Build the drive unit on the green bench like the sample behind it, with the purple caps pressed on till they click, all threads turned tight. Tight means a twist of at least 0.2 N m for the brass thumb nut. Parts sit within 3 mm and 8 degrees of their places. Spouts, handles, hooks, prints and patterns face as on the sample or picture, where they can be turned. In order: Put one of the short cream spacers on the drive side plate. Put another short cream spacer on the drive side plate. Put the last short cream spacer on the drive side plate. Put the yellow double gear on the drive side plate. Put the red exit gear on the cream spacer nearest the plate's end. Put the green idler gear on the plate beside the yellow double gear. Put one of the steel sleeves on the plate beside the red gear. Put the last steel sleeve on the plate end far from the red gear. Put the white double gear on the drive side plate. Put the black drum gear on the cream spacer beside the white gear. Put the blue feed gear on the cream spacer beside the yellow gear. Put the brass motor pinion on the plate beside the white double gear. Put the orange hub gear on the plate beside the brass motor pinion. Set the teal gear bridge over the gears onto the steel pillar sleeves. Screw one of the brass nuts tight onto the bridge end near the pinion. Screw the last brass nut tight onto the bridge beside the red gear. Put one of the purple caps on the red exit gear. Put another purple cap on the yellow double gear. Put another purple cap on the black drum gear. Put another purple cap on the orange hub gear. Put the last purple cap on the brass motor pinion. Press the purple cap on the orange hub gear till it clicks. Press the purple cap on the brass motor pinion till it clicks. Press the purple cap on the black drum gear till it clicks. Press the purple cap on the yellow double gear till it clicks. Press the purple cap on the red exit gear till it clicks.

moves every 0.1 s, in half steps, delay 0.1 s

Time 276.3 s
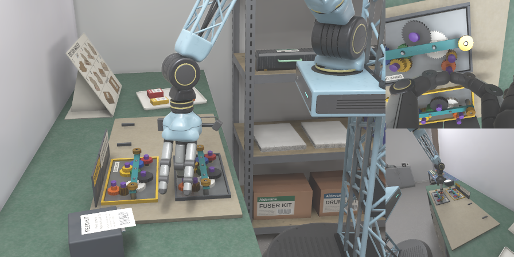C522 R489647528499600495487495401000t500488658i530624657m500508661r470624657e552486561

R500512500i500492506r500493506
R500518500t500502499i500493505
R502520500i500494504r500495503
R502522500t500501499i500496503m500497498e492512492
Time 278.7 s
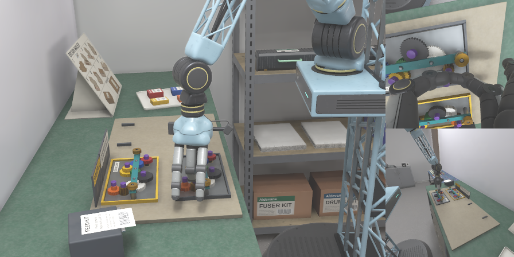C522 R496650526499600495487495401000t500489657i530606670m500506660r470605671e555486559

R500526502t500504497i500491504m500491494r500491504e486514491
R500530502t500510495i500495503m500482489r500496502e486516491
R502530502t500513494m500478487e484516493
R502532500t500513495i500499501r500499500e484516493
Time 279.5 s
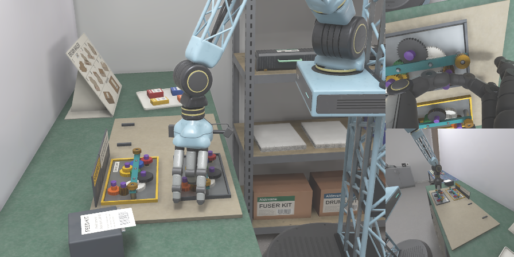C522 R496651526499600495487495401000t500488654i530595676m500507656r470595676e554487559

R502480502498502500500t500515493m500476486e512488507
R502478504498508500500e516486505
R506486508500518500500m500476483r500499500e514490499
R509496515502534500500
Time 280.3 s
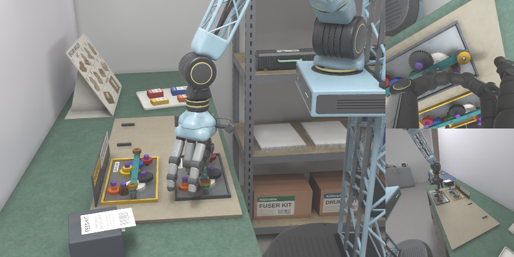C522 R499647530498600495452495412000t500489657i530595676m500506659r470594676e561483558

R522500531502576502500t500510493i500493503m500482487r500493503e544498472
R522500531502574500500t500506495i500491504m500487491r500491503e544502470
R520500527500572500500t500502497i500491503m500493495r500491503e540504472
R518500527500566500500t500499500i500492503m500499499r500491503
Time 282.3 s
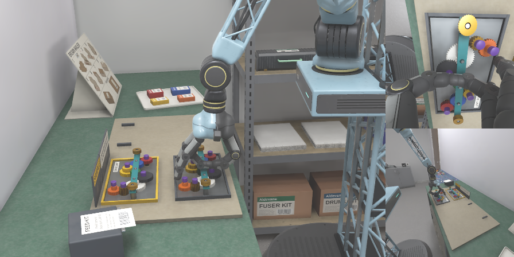C522 R508651541495600499400495496000t500489652i530594676m500505654r470593677e572485548

R498478500t500514495m500479488
R500480500t500515493m500478486
Rm500477485
hold
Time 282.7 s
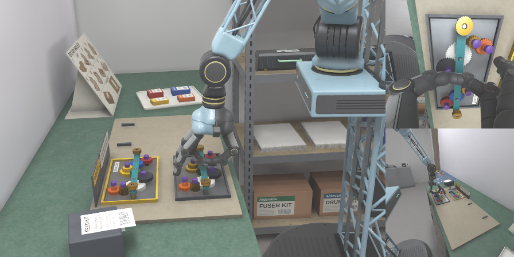C522 R507648541495600500400495496000t500489656i530594676m500506658r470594677e575483549

Rt500514491
R498498504
R494494508500496500500
R485490515500492500500t500512492i500497502m500479486r500496501e493496510
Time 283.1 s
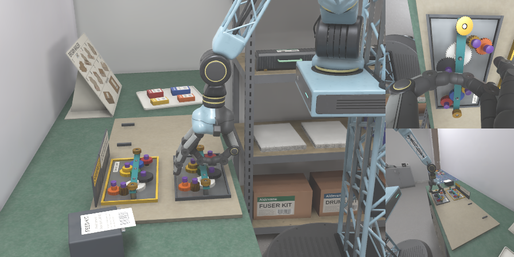C522 R507648541495600500400495496000t500489657i530594676m500506659r470594677e575483549

R472486530500484500500t500508494i500491503m500485490r500492503e481494519
R460488542500478500500t500504497i500491503m500490494r500491503
R453496549500474498500t500500498i500491503m500496497r500491503
R453506549500474498500t500498500i500498501m500502500r500497501
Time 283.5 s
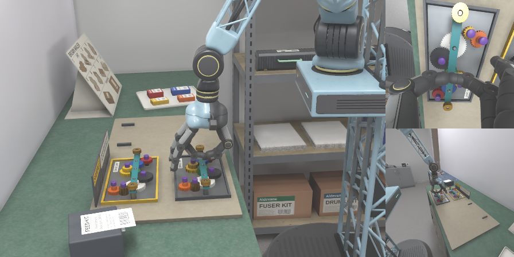C522 R502645547494600499401494485000t500488657i530587679m500506659r470588679e571482553

R466510536500482500500t500498500i500510496r500511496
R479512523500488502500i500518493r500518493
R491514510i500519492r500519492
R498516504t500505496i500515493m500491494r500514492
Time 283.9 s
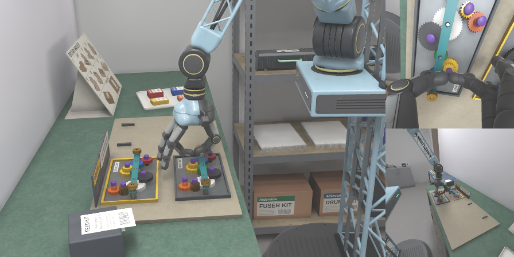C522 R494647555495600499404495471000t500486657i530593677m500508659r470594677e562482559

R500518500t500511493i500506496m500482488r500506496
R502520500t500514491i500498501m500479484r500498501
R500520500t500509494i500492505m500486490r500492504
R500522500t500510496i500492504m500485491r500492504
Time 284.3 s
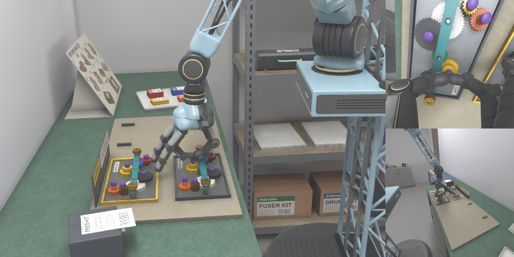C522 R494651555495600499405494470000t500488654i530605671m500505656r470605671e559484559

R500526500t500512494i500493504m500481488r500491504
R498528500t500513495i500497501r500494503
R498530500500500498500t500513496i500497501m500480490
R498526500r500499501
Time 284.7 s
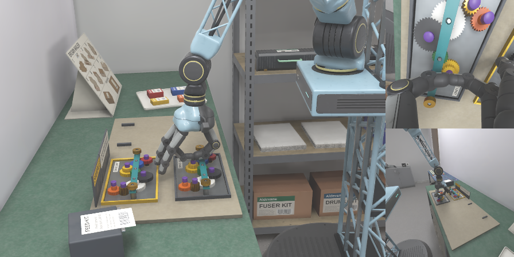C522 R494652555494600498405494471000t500488652i530597676m500505654r470595676e557484559

R498516500i500498501e495512490
R498502500t500514496i500499500m500479490
R498488500
R500478502m500479488
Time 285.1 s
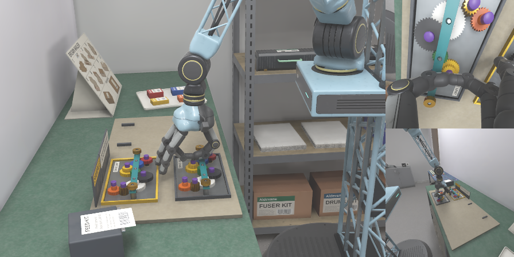C522 R494651555495600498405495470000t500489654i530594676m500505656r470594677e558484558

R506478506t500515492m500477485
R513486513
R526494528
R538496540
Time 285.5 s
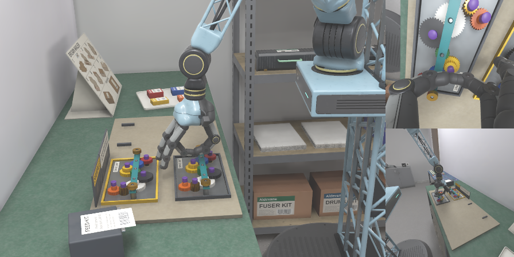C522 R495647557495600498405495471000t500489656i530594676m500506658r470594677e561482560

R545498547
R541500544
R530502534t500511493i500493503m500482488r500494502
R521504521t500507496i500491503m500487492r500491503
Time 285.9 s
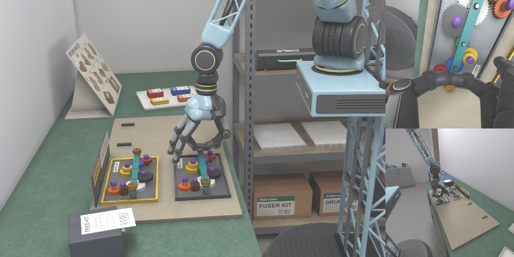C522 R503647566495600498405494471000t500489656i530594676m500506658r470594677e562477567

R510510509t500503498i500491503m500493496r500491503
R502514502t500499500i500491503m500499500r500491503
R500518500t500498500i500505499m500501500r500505498
R500520500t500498500i500515494r500515494
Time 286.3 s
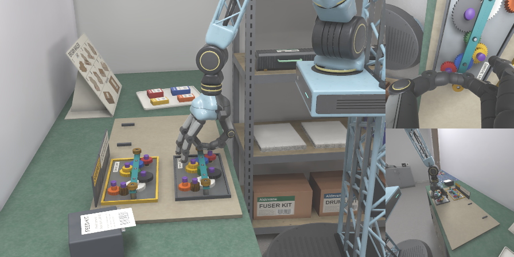C522 R506649568495600498405495471000t500488657i530584680m500506659r470584680e561477569

R500522502i500520492r500520492e482514493
R500526502t500505498i500517492m500491495r500517492
R500530500t500511495i500509495m500482490r500508495
R500530502t500514494i500499500m500477487r500499500
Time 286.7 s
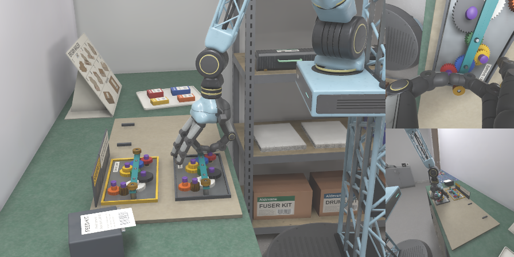C522 R506651568495600498405495471000t500487654i530602673m500508656r470603673e559478568

R500530502i500495503r500494503
R498526500t500513497i500493504m500479491r500493504
R498514500i500493503r500494503
R498500500r500495502
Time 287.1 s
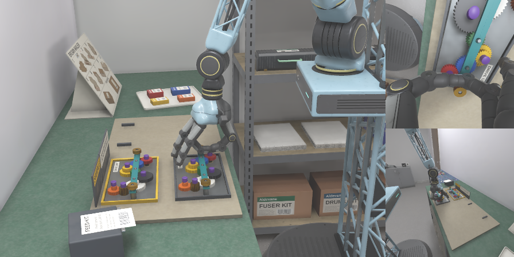C522 R506652568495600498405494471000t500489652i530601674m500506653r470600674e558479568

R498488500t500514496i500497501
R498478500m500479488r500498501
R498480500t500515493i500499501m500477486
R500490500t500514492m500477485
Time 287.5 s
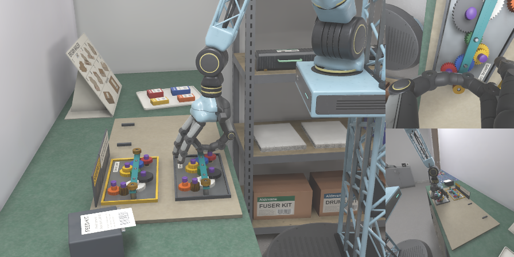C522 R506649568495600498405495471000t500489656i530595676m500506658r470595676e561477568

Rm500477484
Rt500514491
hold
R500494500t500506495i500508496m500488490r500508496
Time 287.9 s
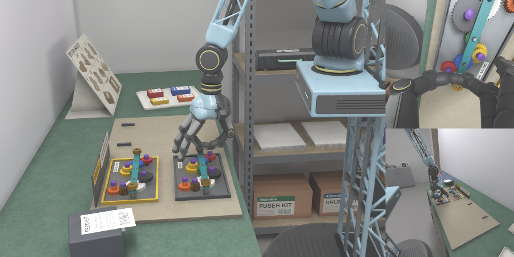C522 R506648568495600498405495471000t500489657i530595676m500506659r470595676e562476568

R500486500t500489500i500519490m500510499r500520489
R504474496500494500500t500479501i500522486m500524501r500522487
R511466489500486500500t500479502i500520486m500526502r500519487
R521460477500474498500t500483502i500511491m500519502r500513490
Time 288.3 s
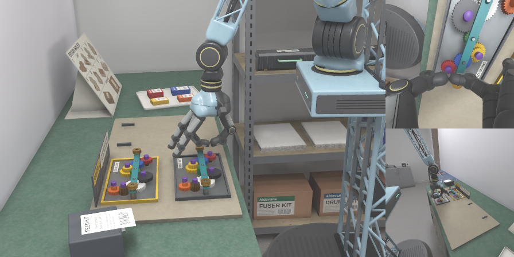C522 R506645568495600498405495469009t500482656i530612667m500514658r470612667e565475569

R530456468502464498500t500491501i500509492
R536454460502454498500
R543456452502446498500t500499500i500503497e551474519
R545462451502444496500i500505496e545478517
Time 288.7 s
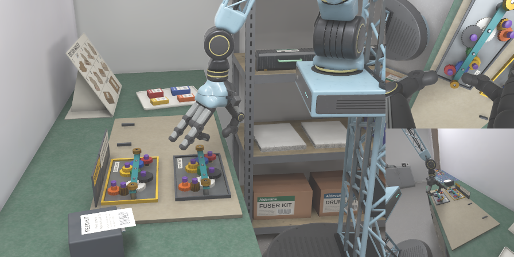C522 R512636562496600498416496446043t500466658i530621660m500532660r470625657e575469573

R545470451502444496500t500501500i500503497m500499500e537484514
R545482451502444496500i500503497
R545492453502444498500
R541500456502450498500
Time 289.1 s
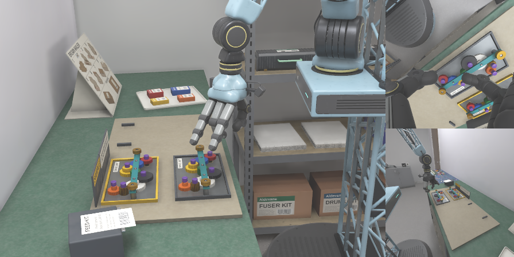C522 R522629551499600499445498416043t500466658i530624658m500532660r470625657e584465576

R534504462502458498500
R526506473500470498500
R517506485500480498500
R506504494
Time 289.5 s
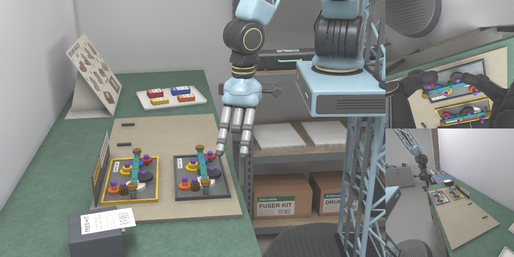C522 R529630543499600500474500403042t500466658i530625657m500532660r470625657e585465576

hold
R500500500
hold
hold
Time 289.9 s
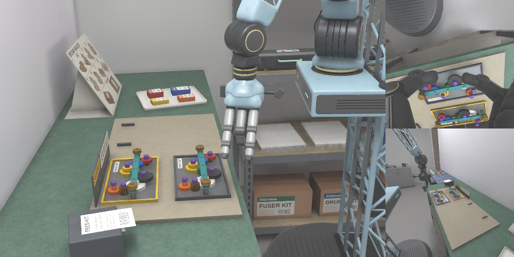C522 R530630542500600500478500403042t500466658i530625657m500532660r470625657e585465575

hold
hold
hold
hold
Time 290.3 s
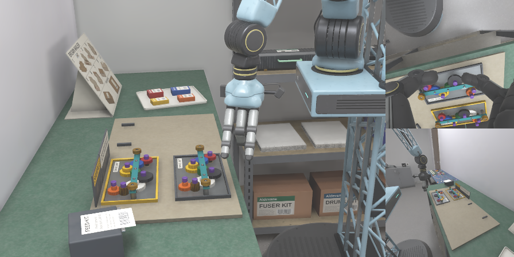C522 R530630542500600500478500403042t500466658i530625657m500532660r470625657e585465576

hold
hold
hold
hold
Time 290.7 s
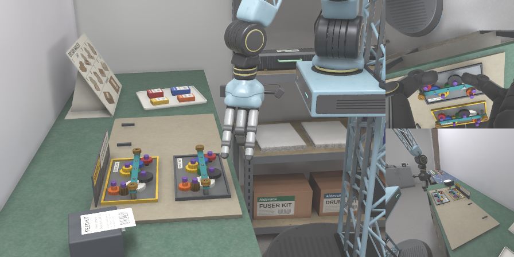C522 R530630542500600500478500403042t500466658i530625657m500532660r470625657e585465576

done
